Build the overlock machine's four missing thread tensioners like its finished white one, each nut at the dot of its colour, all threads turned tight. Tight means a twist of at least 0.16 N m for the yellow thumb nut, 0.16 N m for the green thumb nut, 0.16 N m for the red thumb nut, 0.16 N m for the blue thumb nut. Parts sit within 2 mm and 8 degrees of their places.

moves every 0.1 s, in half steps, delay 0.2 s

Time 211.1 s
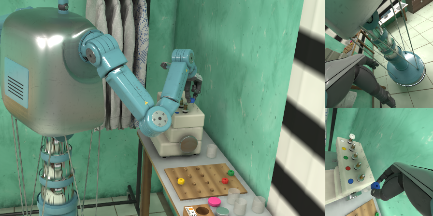C523 R542681687500600500563500578010t515530624i515564625m507545562e507675614 L387735742494600506438491578096t515512623i521394624m504394625e321644772

R492524525
R497520510
R499512502
R498506499
R500502500
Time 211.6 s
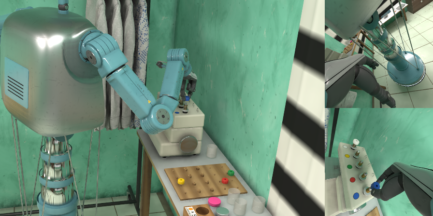C523 R538685698500600500563500578010t515530624i515564625m507545562e507678622 L387735742494600506438491578096t515512623i521394624m504394625e321644772

hold
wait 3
R501502498
R501506498
R501510498
R500510500
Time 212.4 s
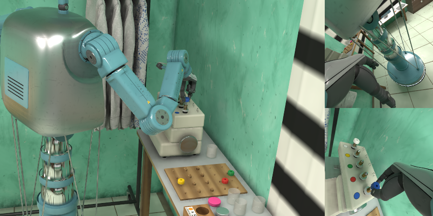C523 R538686698500600500563500578010t515530624i515564625m507545562e507678621 L387735742494600506438491578096t515512623i521394624m504394625e321644772

R500508500
hold
R500502500
hold
hold
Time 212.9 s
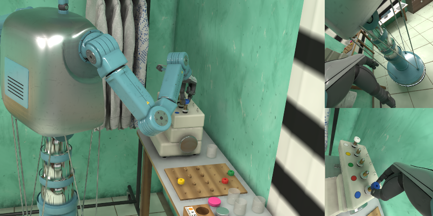C523 R538688698500600500563500578010t515530624i515564625m507545562e506679620 L387735742494600506438491578096t515512623i521394624m504394625e321644772

hold
hold
R500502500
hold
R500502500
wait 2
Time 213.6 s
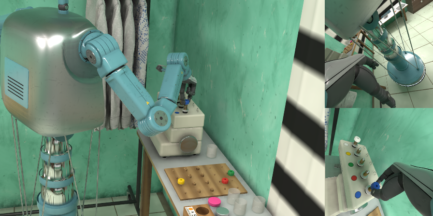C523 R538688698500600500563500578012t515529625i515565626m507545562e506679620 L387735742494600506438491578096t515512623i521394624m504394625e321644772

Rt500505499i501495499
Rt501500500i500500501
Rt500499500i500501500
Rt500498500i500502500
Rt500498500i500502499
Rt500497500i500503500
Rt500497500i500503500
Rt500497500m500499505
Rm500498507
Rm500498508
R495500496500508500500m499500506
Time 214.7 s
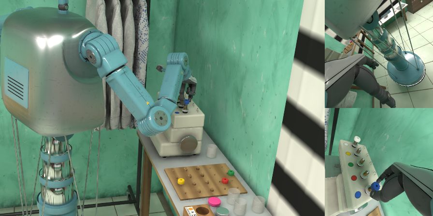C523 R538689698500600500563500578017t515524625i515569626m507544565e506679620 L387735742494600506438491578096t515512623i521394624m504394625e321644772

R488502487500520500500m499501505
R489504475500528500500m500500502
R502504460500530500500m500501502
R523502475500524500500i500495499
R547500516i500494499
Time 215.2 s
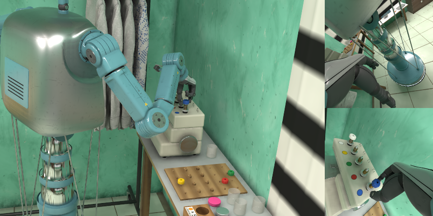C523 R537689694500600500574499568020t515524625i515575626m506543573e504680619 L387735742494600506438491578096t515512623i521394624m504394625e321644772

R539500546500504500500
R498500546i500499500
R468500538i500501500
R464500546
R463500532t509505500
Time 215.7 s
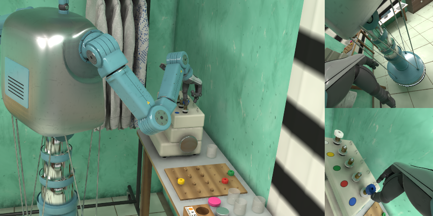C523 R542689699500600500579500561021t509521624i515569625m506544574e506680625 L388735742494600506438491578096t515512623i521394624m504394625e321644772

R452500488500500500500t508509499
R462502452t503504499i500499500
R502500452t499501500
R531500460t498499500
R537500453
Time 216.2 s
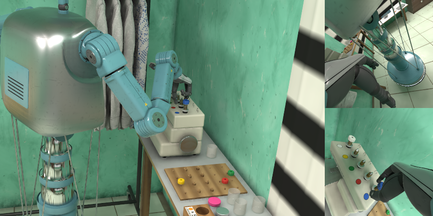C523 R533689698500600501579499562018t517525624i516572626m506544574e503682625 L387735742494600506438491578096t515512623i521394624m504394625e321644772

R537502468i499492499
R548500514i500492499
R538500548i500498500
R498500548i500501500
R469500537
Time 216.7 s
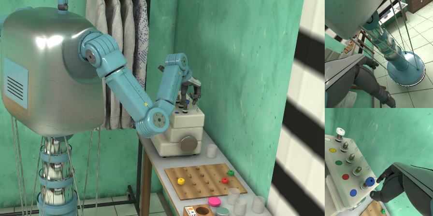C523 R543689695500600500579500561017t515524624i515568625m506544574e504680620 L387735741494600506438491578096t515512623i521394624m504394625e321644772

R465498544
R464500530t509506500
R451500490t508509500
R461502454t502504500
R502500452t499500500
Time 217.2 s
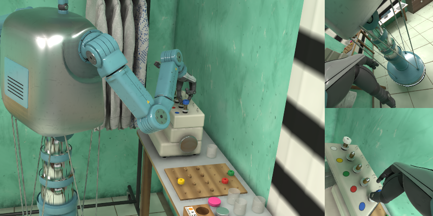C523 R536689704500600500579500561019t515523624i515570625m506544574e505681629 L387735742494600506438491578096t515512623i521394624m504394625e321644772

R531500460
R537502453
R537502468i499492499
R548500514i499492499
R538500548i499498500
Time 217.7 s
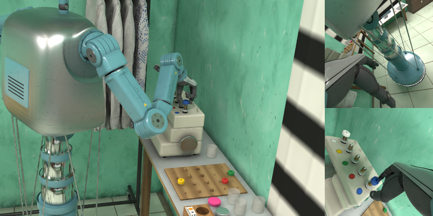C523 R538689692500600500579500561020t516524624i515573626m506544574e503681619 L388735742494600506438491578096t515512623i521394624m504394625e321644772

R498500548
R469500537i500501500
R465498544
R464500530t508506500
R452500488t507509499
